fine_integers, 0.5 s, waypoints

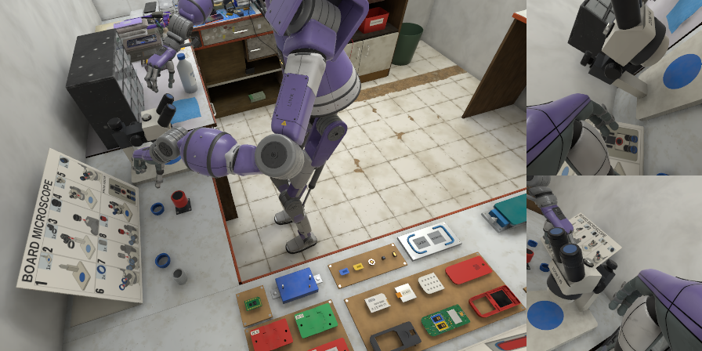R 439 -221 972, 28 19 -94, 77 54 34, 53, tips 15 13 125, 24 80 126, 6 81 125, -10 40 66. L 537 140 897, 40 11 -91, -54 83 -14, 68, tips 15 -5 124, 24 -88 125, 6 -88 125, -10 -40 66. Base. Camera 317 830 1584, -13 -63 -77, -95 29 -8
43867,-22107,97229,13664,26124,4509,5272,1496,1275,12464,2357,8041,12586,600,8053,12540,-1003,4027,6613,53684,14047,89714,-8130,25858,-290,6773,1491,-504,12438,2420,-8781,12502,585,-8773,12471,-990,-4038,6618,0,0,0

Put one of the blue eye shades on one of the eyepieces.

43901,-22075,97269,13666,26134,4516,5306,1490,1286,12465,2361,8103,12582,694,8065,12533,-1002,3975,6533,57201,17986,84314,-7350,27466,705,6780,1503,-487,12432,2418,-8799,12501,582,-8790,12473,-984,-4023,6541,-2,-2,-6
